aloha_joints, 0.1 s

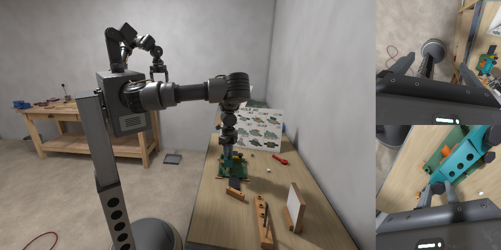R joints 98 40 -124 106 -62 -2 -131, 493 -323 151, 1 -2 -100, 97 24 0, 32. L joints 149 41 -112 133 -73 44 -144, 360 260 488, 0 0 -100, 57 -82 0, 110. Torso joints 888. Base. Camera -112 -998 691, 44 82 -37, 87 -49 -5
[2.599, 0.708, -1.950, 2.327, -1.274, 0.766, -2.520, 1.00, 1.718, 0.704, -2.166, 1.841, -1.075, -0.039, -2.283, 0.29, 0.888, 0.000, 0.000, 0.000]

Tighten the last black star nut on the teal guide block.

[2.602, 0.709, -1.948, 2.332, -1.272, 0.768, -2.515, 1.00, 1.686, 0.720, -2.107, 1.843, -1.125, -0.056, -1.809, 0.00, 0.888, 0.000, 0.000, 0.000]
